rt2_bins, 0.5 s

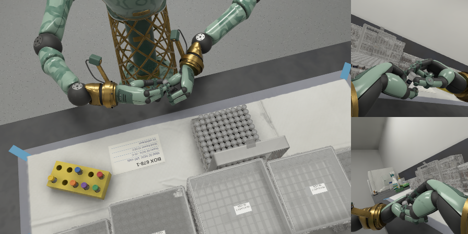R 495 -9 78, -33 90 -29, 85 42 33, 1, tips 14 30 103, 13 50 106, 5 38 53. L 521 -26 44, 25 -92 -29, -95 -18 -26, 0, tips 14 -32 103, 16 -33 56, 4 -32 53. Camera 891 -72 705, -43 10 -90, 26 97 -2

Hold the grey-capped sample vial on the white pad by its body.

0 129 129 129 128 128 128 234 128 120 130 126 143 133 128 128 128 128 128 128 128 128 128 255 128 128 128 128 128 128 128 128 128
